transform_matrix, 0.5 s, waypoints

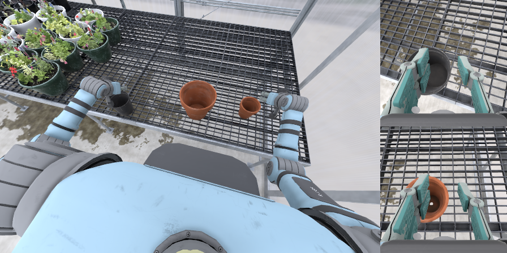R 605 -268 210, 72 1 -69, 0 -100 -2, 45. L 454 502 224, 61 30 -73, 31 -94 -13, 45. Camera 81 16 744, 43 11 -90, 25 -97 0
right matrix: 0.694 -0.001 0.720 0.605 -0.017 -1.000 0.015 -0.268 0.719 -0.022 -0.694 0.210; gripper: 0.045
left matrix: 0.729 0.306 0.612 0.454 0.144 -0.943 0.300 0.502 0.669 -0.131 -0.731 0.224; gripper: 0.045

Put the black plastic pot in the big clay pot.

right matrix: 0.695 -0.001 0.719 0.604 -0.016 -1.000 0.014 -0.268 0.719 -0.022 -0.695 0.154
left matrix: 0.729 0.306 0.613 0.456 0.143 -0.943 0.300 0.503 0.670 -0.131 -0.731 0.164
